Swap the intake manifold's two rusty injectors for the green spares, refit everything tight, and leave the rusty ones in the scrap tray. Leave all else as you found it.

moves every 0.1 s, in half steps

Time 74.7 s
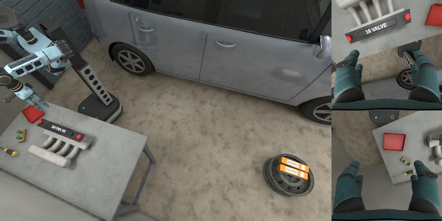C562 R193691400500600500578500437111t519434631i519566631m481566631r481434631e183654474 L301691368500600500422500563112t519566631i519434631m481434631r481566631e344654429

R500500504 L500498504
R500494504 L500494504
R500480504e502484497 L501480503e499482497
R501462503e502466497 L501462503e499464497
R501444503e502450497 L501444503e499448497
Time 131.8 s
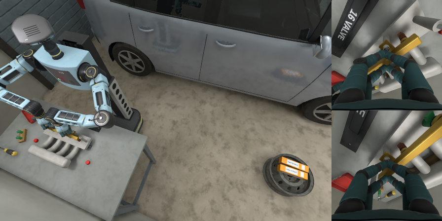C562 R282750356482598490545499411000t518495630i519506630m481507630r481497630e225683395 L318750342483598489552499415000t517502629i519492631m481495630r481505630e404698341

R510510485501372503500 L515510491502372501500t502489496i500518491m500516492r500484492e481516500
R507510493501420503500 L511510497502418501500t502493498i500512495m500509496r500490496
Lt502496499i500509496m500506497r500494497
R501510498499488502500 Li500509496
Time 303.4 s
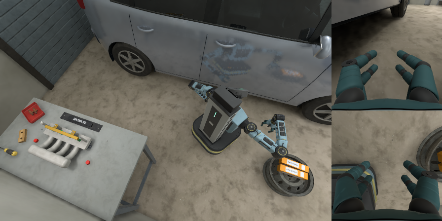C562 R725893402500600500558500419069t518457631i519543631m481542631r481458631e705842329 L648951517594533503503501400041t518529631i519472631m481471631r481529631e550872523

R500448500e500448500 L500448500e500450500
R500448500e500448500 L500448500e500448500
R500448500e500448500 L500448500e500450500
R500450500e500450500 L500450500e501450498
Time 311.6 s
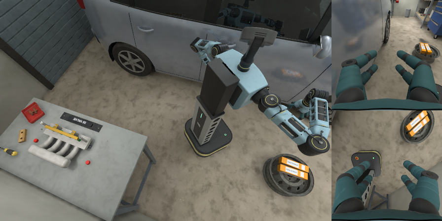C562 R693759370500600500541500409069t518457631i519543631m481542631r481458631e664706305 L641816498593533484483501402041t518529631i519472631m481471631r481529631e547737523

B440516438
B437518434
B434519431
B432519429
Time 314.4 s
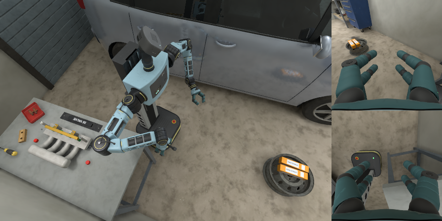C562 R474759319500600500446500416069t518457631i519543631m481542631r481458631e404706308 L552816433538533413408501461041t518529631i519472631m481471631r481529631e522737526

B431494433
B430494432
B430494432
B430494432
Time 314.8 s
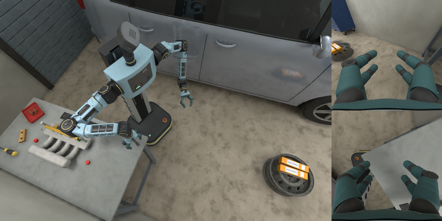C562 R424759331500600500430500429069t518457631i519543631m481542631r481458631e354706333 L523816426519533407402501480041t518529631i519472631m481471631r481529631e513737523

B432495434
B435495436
B438494440
B443494444
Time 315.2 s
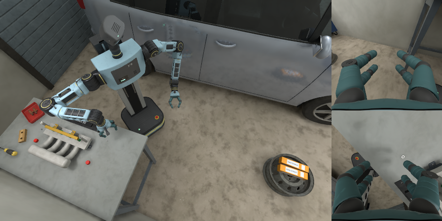C562 R380758351500600500418500443069t518457631i519543631m481542631r481458631e311706367 L496816425501533405400501499041t518529631i519472631m481471631r481529631e505737523

B449495450
B455495456
B461495463
B469496469
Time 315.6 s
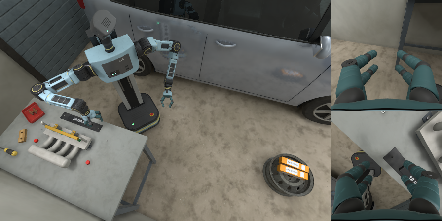C562 R354758368500600500411500454069t518457631i519543631m481542631r481458631e286706395 L478816428489533406401501512041t518529631i519472631m481471631r481529631e499737523

B477497477
B485498485
B493499493
hold
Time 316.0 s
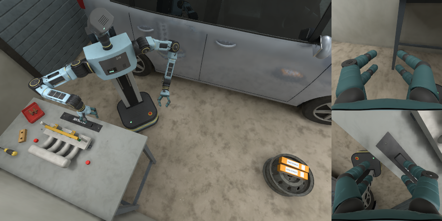C562 R346758374500600500409500458069t518457631i519543631m481542631r481458631e278706407 L473816429485533407401501516041t518529631i519472631m481471631r481529631e497737523

hold
hold
hold
hold
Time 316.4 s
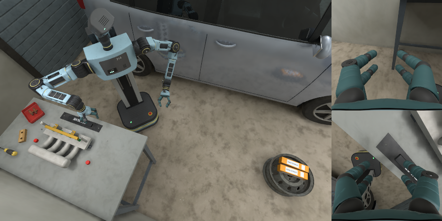C562 R347759374500600500410500457069t518457631i519543631m481542631r481458631e278706406 L474816428485533407401501516041t518529631i519472631m481471631r481529631e497737523

R489502503500520500500t500509500i500491500m500490500r500509500
R479506503500542500500t500512500i500488500m500488500r500512500
R461512506500578500500t500512500i500488500m500488500r500512500
R447518509500606500500t500502500i500496500m500496500r500504500
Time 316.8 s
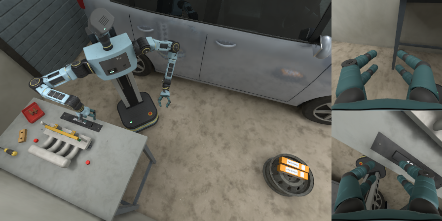C562 R343760374500600500401500485047t518469631i519532631m481531631r481468631e276707409 L474816428485533407401501516041t518529631i519472631m481471631r481529631e497737523

R436522512500626500500t500506499i500490499m500490499r500510499
R431522511500634500500t500502500i500497500m500497500r500503500e473518573
R431522511500638500500t500506499i500493499m500493499r500507499e479520572
R431522511500640500500t500499500i500501500m500502500r500498500e480516573
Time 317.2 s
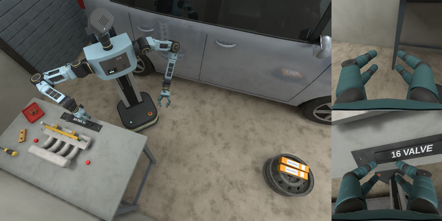C562 R331764375501600500419501559037t518473631i519527631m481526631r481474631e271710421 L473816428485533407401501516041t518529631i519472631m481471631r481529631e497737523

R431524511499640502500t500499500r500498500e487518570
R430524510499640502500
R433522510500638500500
R435522509500634500500
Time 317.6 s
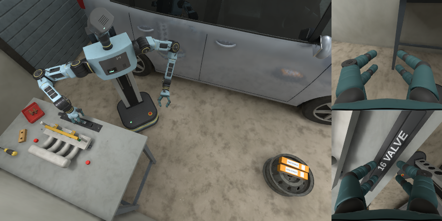C562 R320768377501600499487501599041t518471631i519528631m481528631r481472631e269712433 L473816428485533407401501516041t518529631i519472631m481471631r481529631e496737523

R445518508502612501500e496512547
R460512508502584501500e499508532
R476508504502550501500e498506518
Re499504509
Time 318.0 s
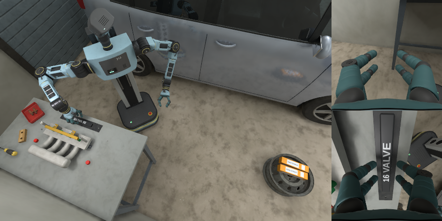C562 R313770377500600500533500594041t518471631i519528631m481529631r481472631e269714439 L473816428485533407401501516041t518529631i519472631m481471631r481529631e497737523

hold
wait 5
R502498501
hold
hold
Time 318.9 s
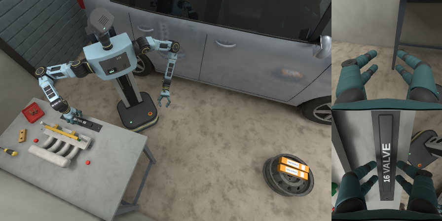C562 R313770377500600500534500594041t518471631i519528631m481529631r481472631e269714439 L473816428485533407401501516041t518529631i519472631m481471631r481529631e497737523

hold
R502518501
R502536501
R500548500
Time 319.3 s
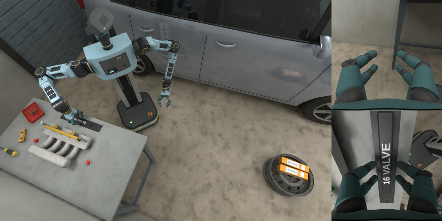C562 R314774377500600500534500594041t518471631i519528631m481529631r481471631e269714439 L473816429485533407401501516041t518529631i519472631m481471631r481529631e497737523

R500548500t500506500i500494500m500495500r500506500
R500532500t500512500i500488500m500489500r500512500
Rt500512500m500488500
Rt500502499i500497499m500497499r500503499
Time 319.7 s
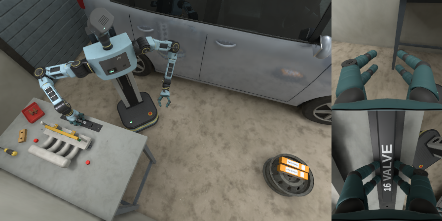C562 R314779377500600500534500594026t518480631i519522632m481522631r481479631e269713438 L473816428485533407401501516041t518529631i519472631m481471631r481529631e497737523

R501502503498500499500t500509496i500483493m500484494r500515494
Rt500519491i500469484m500470485r500529485
Rt500524489i500464480m500464481r500536480
Rm500466481
hold
Rr500534481
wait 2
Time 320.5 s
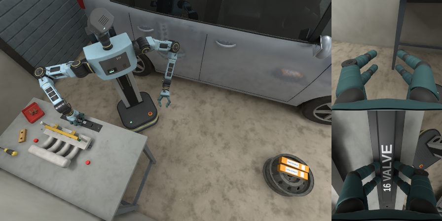C562 R314779377500600500534500594023t518481630i519520630m481520630r481480630e269713438 L473816428485533407401501516041t518529631i519472631m481471631r481529631e497737523

R502488501
R509474501500498500500
R533458504500490500500
R561450508499480502500e502502463
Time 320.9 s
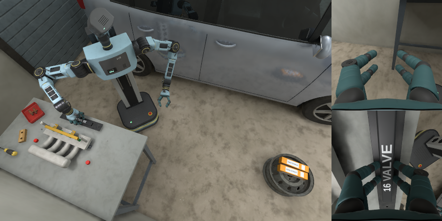C562 R316775378500600500532500595023t518481630i519520630m481520630r481480630e269713438 L473816428485533407401501516041t518529631i519472631m481471631r481529631e497737523

R597456511499468502500e506498430
R624468514500460500500
R639478516500456500500
R645484518501454498500
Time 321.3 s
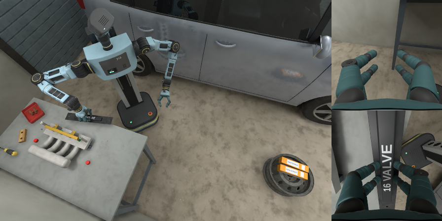C562 R337769380499600499509501600023t518481630i519520630m481520630r481480630e271711423 L473816428485533407401501516041t518529631i519472631m481471631r481529631e497737523

R648486520501452498500
R648486520501452498500
R650486521501452498500
R650486521501452498500e621460364
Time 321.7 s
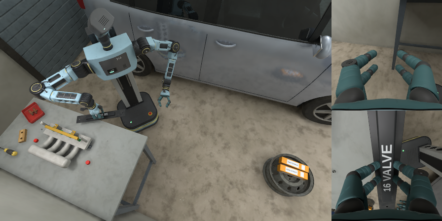C562 R361767383499600500482500598023t518481630i519520630m481520630r481480630e284705397 L473816428486533407401501516041t518529631i519472631m481471631r481529631e497737523

R649484518499452497500e637458380
R649484518499452497500e647462398
R646484519499452497500e653470419
R641486520499454497500e650478438
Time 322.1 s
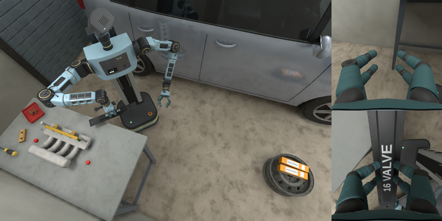C562 R386765386499600499456500590023t518481630i519520630m481520630r481480630e308699379 L474816428486533407401501516041t518529631i519472631m481471631r481529631e497737523

R619488518499462497500
R589490513501472498500
R552492507499482497500
R524496503
